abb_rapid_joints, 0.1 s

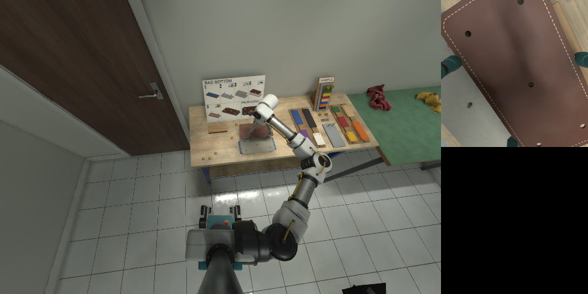R joints 88 43 -75 92 84 -100 102, 665 -253 899, 1 -1 -100, 59 -81 1, 145, tips 0 -77 201, 74 42 199, -66 35 202. Torso joints 277. Base. Camera 127 -7 1780, 44 1 -90, 1 -100 0
MoveAbsJ [87.8,42.9,-74.5,92.2,83.6,-100.2,102.0], vmax, fine, tool0;
g_MoveTo 144.7;
Set_thumb [0.0,-76.9,201.0];
Set_index [73.7,42.5,199.4];
Set_middle [-65.7,34.5,201.7];
Set_torso [277.0];
Set_base [0.0,0.0,0.0];

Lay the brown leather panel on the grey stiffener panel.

MoveAbsJ [86.7,50.6,-74.0,106.2,86.5,-100.6,107.7], vmax, fine, tool0;
g_MoveTo 129.0;
Set_thumb [0.0,-71.3,201.9];
Set_index [57.0,32.7,202.6];
Set_middle [-56.7,34.5,202.7];
Set_base [0.0,-0.1,0.0];
